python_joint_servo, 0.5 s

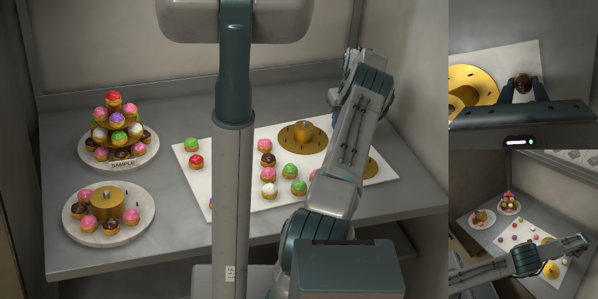R joints 22 70 19 47 -15 56 -25, 772 -174 26, 17 4 -98, 26 -97 0, 35. Torso joints 537. Camera -719 163 1068, 79 0 -61, 0 -100 1
arm.servo_j([0.389, 1.223, 0.323, 0.827, -0.256, 0.971, -0.428])
arm.gripper.move(0.035)
torso.move(0.537)

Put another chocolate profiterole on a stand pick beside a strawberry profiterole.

arm.servo_j([0.389, 1.116, 0.350, 0.986, -0.288, 0.925, -0.340])
arm.gripper.move(0.028)
